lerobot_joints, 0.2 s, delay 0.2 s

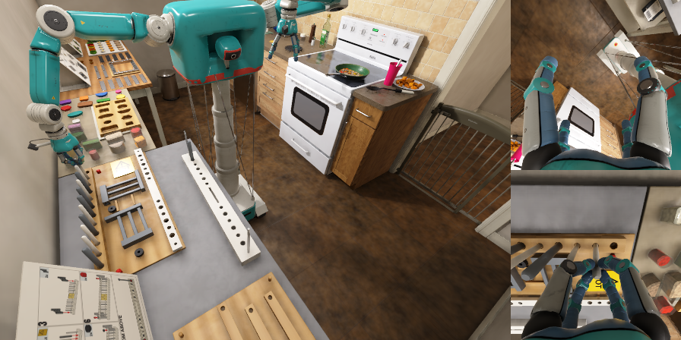R joints 26 104 -88 79 -49 37 6, 180 -731 130, -1 -1 -100, -70 72 0, 10, tips 0 -11 124, 13 0 123, 0 13 124, -13 0 123. L joints 96 57 -63 122 -68 96 -2, 330 150 445, 0 0 -100, 0 -100 0, 126, tips 0 73 123, 73 0 123, 0 -73 123, -73 0 123. Torso joints 668. Base. Camera 1138 -526 764, -60 41 -69, 54 84 3
{"right_j1.pos": 26.2, "right_j2.pos": 104.3, "right_j3.pos": -88.4, "right_j4.pos": 79.2, "right_j5.pos": -48.5, "right_j6.pos": 37.5, "right_j7.pos": 6.3, "right_grip.pos": 8, "right_thumb_x.pos": 0.0, "right_thumb_y.pos": -11.1, "right_thumb_z.pos": 123.7, "right_index_x.pos": 13.2, "right_index_y.pos": 0.0, "right_index_z.pos": 123.4, "right_middle_x.pos": 0.0, "right_middle_y.pos": 12.6, "right_middle_z.pos": 124.0, "right_ring_x.pos": -12.6, "right_ring_y.pos": 0.0, "right_ring_z.pos": 123.3, "left_j1.pos": 96.1, "left_j2.pos": 56.7, "left_j3.pos": -62.9, "left_j4.pos": 122.2, "left_j5.pos": -67.7, "left_j6.pos": 95.8, "left_j7.pos": -1.5, "left_grip.pos": 100, "left_thumb_x.pos": 0.0, "left_thumb_y.pos": 72.7, "left_thumb_z.pos": 123.1, "left_index_x.pos": 72.8, "left_index_y.pos": 0.0, "left_index_z.pos": 123.1, "left_middle_x.pos": 0.0, "left_middle_y.pos": -72.8, "left_middle_z.pos": 123.1, "left_ring_x.pos": -72.8, "left_ring_y.pos": 0.0, "left_ring_z.pos": 123.1, "t1.pos": 668.0, "forward.pos": 0.0, "left.pos": 0.0, "turn_left.pos": 0.0}

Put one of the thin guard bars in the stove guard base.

{"right_j1.pos": 26.2, "right_j2.pos": 104.1, "right_j3.pos": -88.4, "right_j4.pos": 79.3, "right_j5.pos": -48.7, "right_j6.pos": 37.2, "right_j7.pos": 6.6, "right_grip.pos": 0, "right_thumb_x.pos": 0.0, "right_thumb_y.pos": -3.4, "right_thumb_z.pos": 119.2, "right_index_x.pos": 3.3, "right_index_y.pos": 0.0, "right_index_z.pos": 118.0, "right_middle_x.pos": 0.0, "right_middle_y.pos": 1.2, "right_middle_z.pos": 117.6, "right_ring_x.pos": -2.8, "right_ring_y.pos": 0.0, "right_ring_z.pos": 117.9, "left_j1.pos": 96.0, "left_j2.pos": 56.8, "left_j3.pos": -63.0, "left_j4.pos": 122.2, "left_j5.pos": -67.7, "left_j6.pos": 95.8, "left_j7.pos": -1.6, "left_grip.pos": 100, "left_thumb_x.pos": 0.0, "left_thumb_y.pos": 72.7, "left_thumb_z.pos": 123.1, "left_index_x.pos": 72.8, "left_index_y.pos": 0.0, "left_index_z.pos": 123.1, "left_middle_x.pos": 0.0, "left_middle_y.pos": -72.8, "left_middle_z.pos": 123.1, "left_ring_x.pos": -72.8, "left_ring_y.pos": 0.0, "left_ring_z.pos": 123.1, "t1.pos": 668.0, "forward.pos": 0.0, "left.pos": 0.0, "turn_left.pos": 0.0}
